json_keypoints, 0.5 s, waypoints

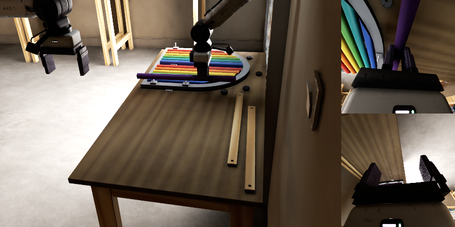R 443 74 298, 0 0 -100, 0 -100 0, 94. L 8 384 100, 0 2 -100, 100 0 0, 21. Base. Camera 1254 589 669, -83 -23 -50, -24 97 -6
{"right": {"points": [442.7, 73.6, 417.8, 442.6, 130.7, 297.9, 442.6, 16.7, 297.8]}, "left": {"points": [8.0, 381.9, 219.6, 28.4, 384.1, 99.6, -12.8, 384.1, 99.7]}, "base": [0.0, 0.0, 0.000]}

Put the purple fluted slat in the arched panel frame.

{"right": {"points": [442.6, 73.7, 417.8, 442.6, 130.7, 297.8, 442.6, 16.7, 297.8]}, "left": {"points": [-189.4, 391.4, 224.8, -179.4, 395.9, 104.9, -199.6, 395.9, 104.9]}, "base": [0.1, 0.0, 0.000]}
